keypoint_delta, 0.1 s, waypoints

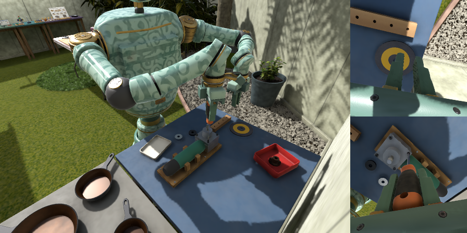R 107 378 529, -1 100 -1, 14 0 -99, 30. L 267 471 746, 0 100 -1, 74 0 68, 16. Base. Camera 585, -3 58 81, 100 5 0

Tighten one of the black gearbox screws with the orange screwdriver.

R500502499518500470482500534 L501500499499499501498500501 B500500500
